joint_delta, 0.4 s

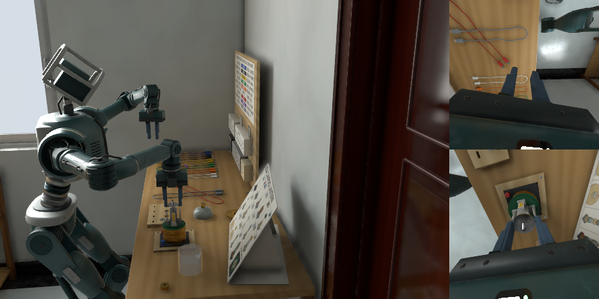R joints 94 61 -91 112 -87 91 -39, 422 -268 157, 0 0 -100, 100 0 0, 41. L joints 108 60 -81 123 112 -106 142, 340 231 281, 0 0 -100, -97 26 0, 27. Torso joints 369. Base. Camera 440 -1783 805, 11 95 -29, 99 -12 -1

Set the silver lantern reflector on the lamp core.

R489500496501490489500494 B500500500
